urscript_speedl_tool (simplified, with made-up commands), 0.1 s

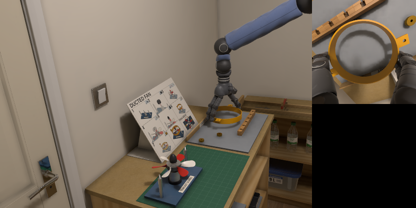R 309 644 1485, 1 100 1, -87 1 -50, 152, tips 0 -102 170, 15 99 173, -15 99 173. Base. Camera 705, -3 35 94, 100 10 0

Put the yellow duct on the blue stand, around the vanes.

speedl(in_tool([-0.009, 0.005, -0.005, 0.00, 0.00, 0.00]), a=5)
rq_move(0)
set_thumb([0.000, 0.000, 0.000])
set_index([0.000, 0.000, 0.000])
set_middle([0.000, 0.000, 0.000])
set_base([0.000, 0.000, 0.00])
